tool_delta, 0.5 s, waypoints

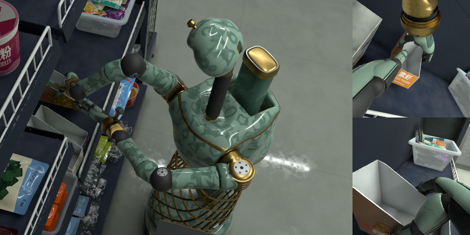R -256 1254 981, -56 82 14, 25 1 97, 64, tips 12 2 105, 18 78 105, 4 79 105. L -115 1255 941, 8 16 98, 98 -19 -5, 24, tips 46 -87 62, 22 -118 84, 4 -130 84. Camera 1358, 10 81 57, 99 -12 0

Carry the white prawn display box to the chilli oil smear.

R459576474501501498485t502510500i500493501m500495500 L487568550478507513499t500500500i501498497m500501501
